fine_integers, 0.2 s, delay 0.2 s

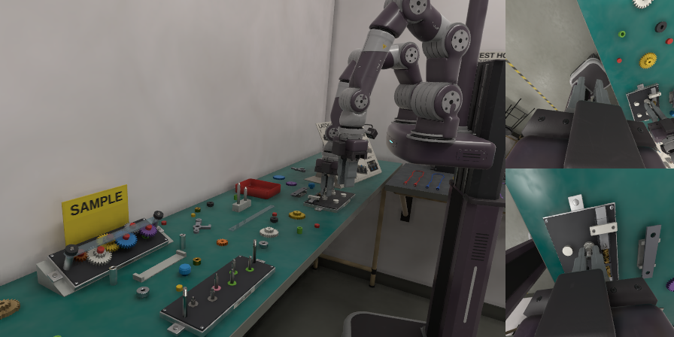R 348 8 43, 4 12 -99, 95 -30 1, 12. L 291 321 177, 0 0 -100, 59 -81 0, 20. Base. Camera 323 1341 450, 22 -95 -24, -97 -23 4
34820,784,4267,-24774,-18108,-1617,1193,29051,32087,17690,-29839,-9752,-49,2007,0,0,0

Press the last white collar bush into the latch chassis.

34777,786,4290,-24788,-18129,-1613,189,29092,32129,17647,-29836,-9752,-36,2007,-4,-13,-3
